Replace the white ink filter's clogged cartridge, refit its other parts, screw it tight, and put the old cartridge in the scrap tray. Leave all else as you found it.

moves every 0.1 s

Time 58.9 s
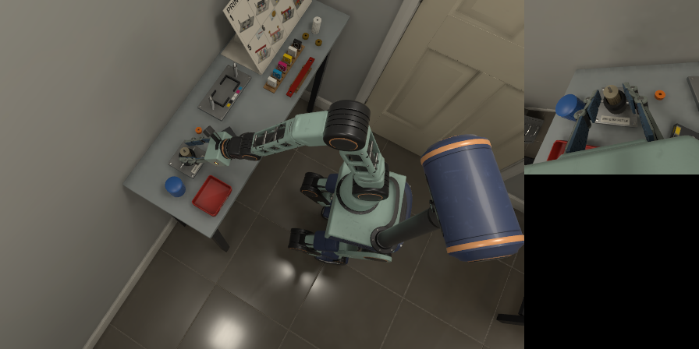C572 R435793362422559519523500597052e544683334

R495505501
R497502501
hold
hold
R500500500500500500471
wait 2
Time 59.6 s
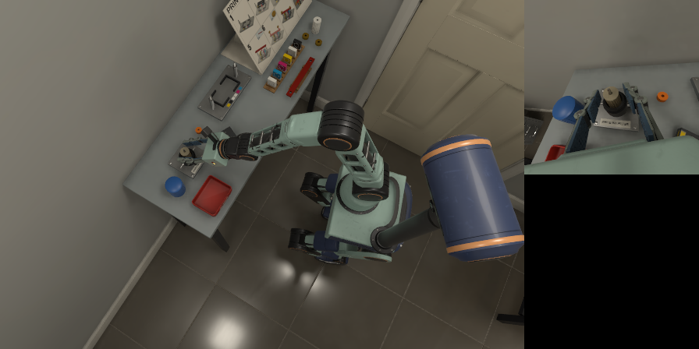C572 R434794363422559519523500597052e541684334

hold
hold
hold
hold
hold
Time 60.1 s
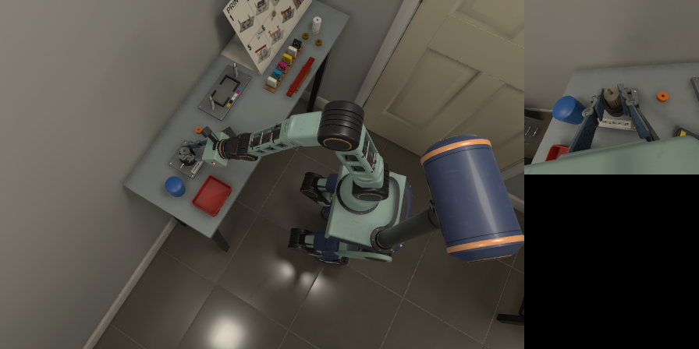C572 R433794363422559519523500597029e541684334

hold
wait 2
Re502500507
Re503500514
Re504500516
Re504500515
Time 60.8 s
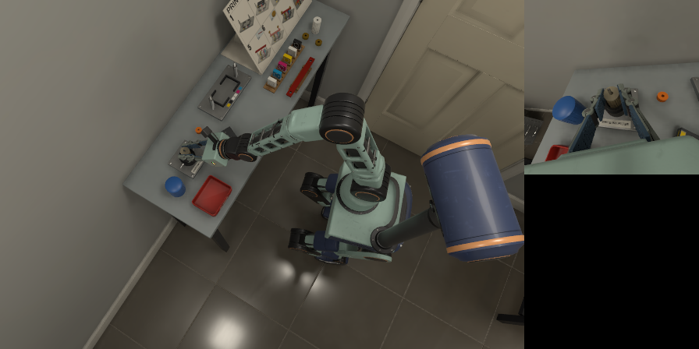C572 R433795363422559519523500597029e542684338

Re504501516
Re504501516
Re503501516
R501497500e505500513
R501488500e510496503
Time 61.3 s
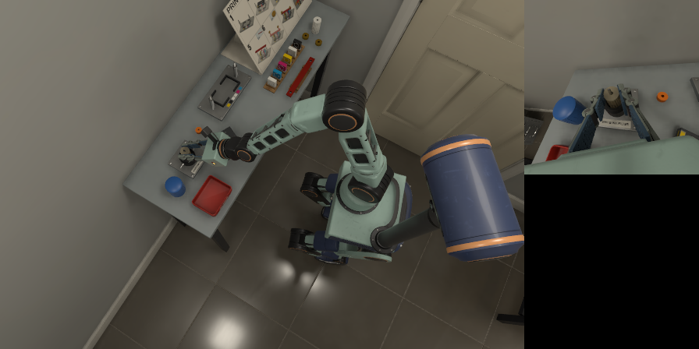C572 R434794362422559519523500597029e545685346

R501477500e516492493
R501468501
R501464501
R501461501
R502461499
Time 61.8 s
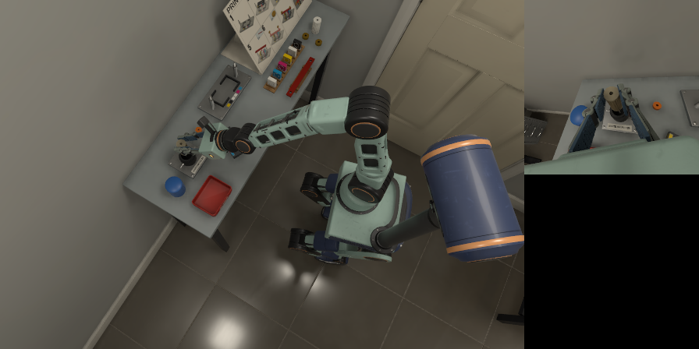C572 R434776362422559518523501597029e555679340

R505466494
R509472487
R516484475
R522495465
R526500459501500500500
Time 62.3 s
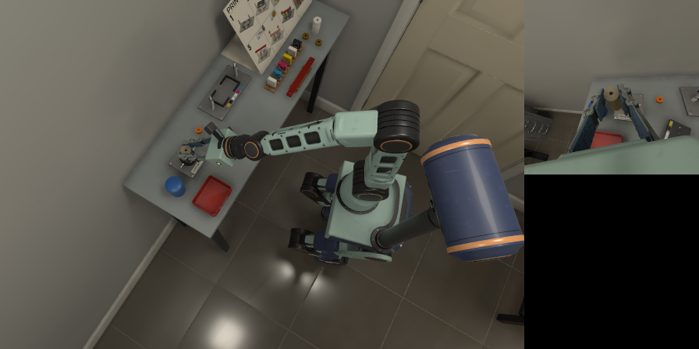C572 R442766350421558518523501597029e568676329

R528503458
R529509457500499499500
R527518460
R520529468
R513536477500499500500
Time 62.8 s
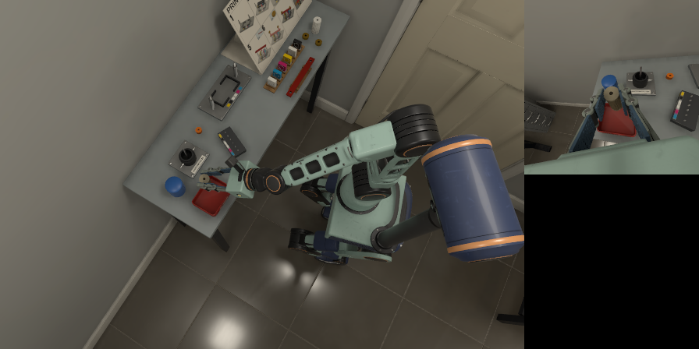C572 R455775330421558518522500597029e577675327

R507536488
R503532494
R501524498
R500517500499500499500
R500508501
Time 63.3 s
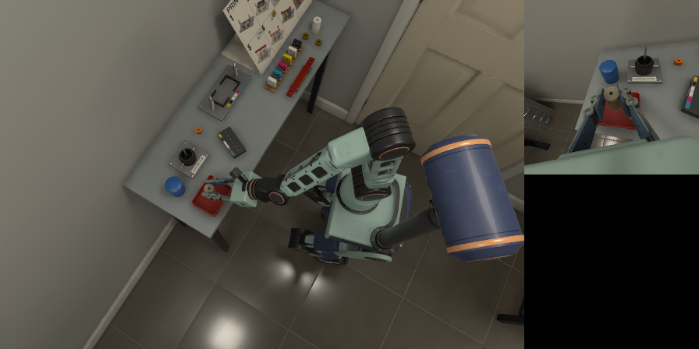C572 R456789327421559517521500598029e564677326

R500503501
hold
R500500500
hold
R500505500
R500511500501499500500
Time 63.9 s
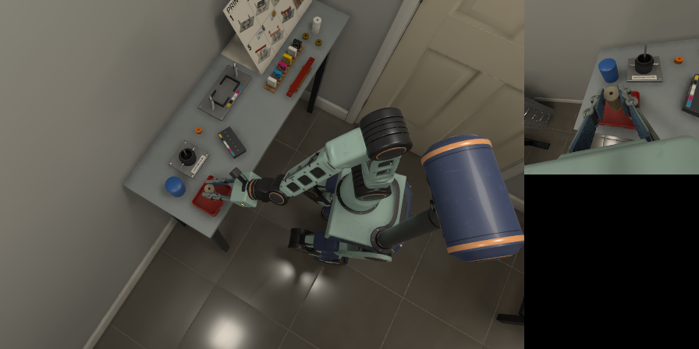C572 R456790328421559517521500598029e562677326

R499515500e484504495
R500516500
R500513499
R500510500
R500506500
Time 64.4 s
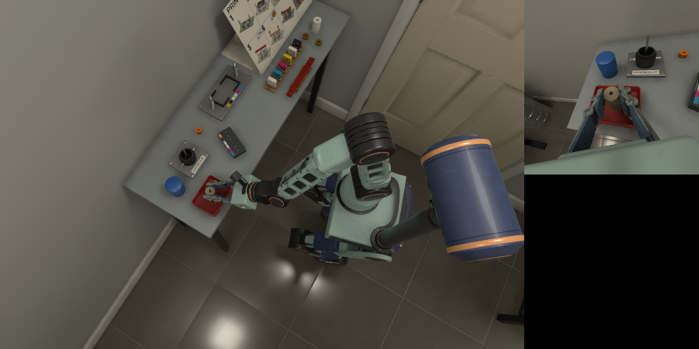C572 R456797327421559517521500598029e554679324

R501505501500500500523
hold
hold
hold
hold
hold
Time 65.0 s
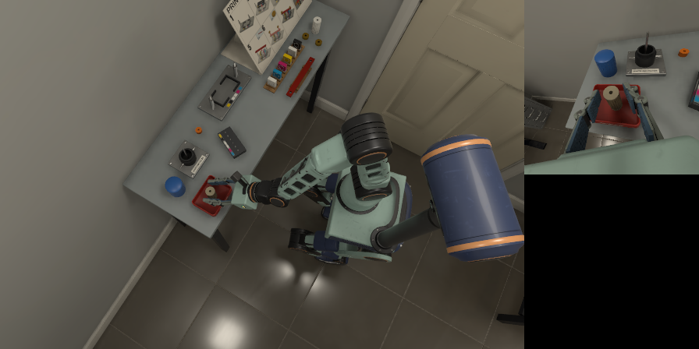C572 R456798328421559517521500598052e553679324

R500490500
R500478500
R502465503499501500500
R505459509500502500500
R512466523500504500500
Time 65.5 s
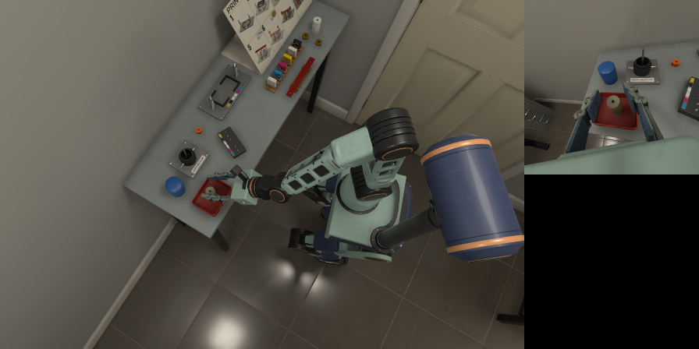C572 R457785330421559518522500598052e568676326

R518478537500507500500
R517491547500509500500
R513498552500510500500
R510501554500510500500
R511501554500510500500
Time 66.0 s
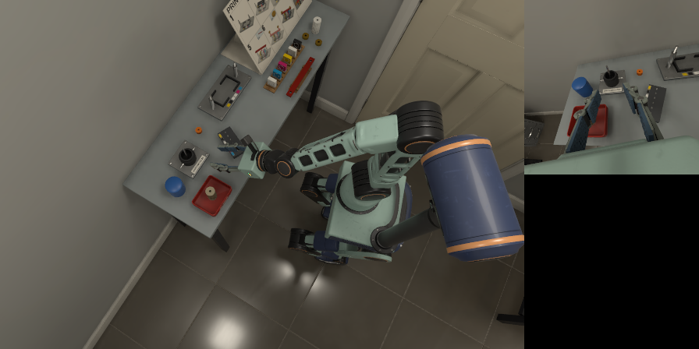C572 R465779354425559529537501593052e580675329

R513501553501509500500
R515501553501509500500
R519501552500509500500
R522501550500508500500
R525501549500508500500
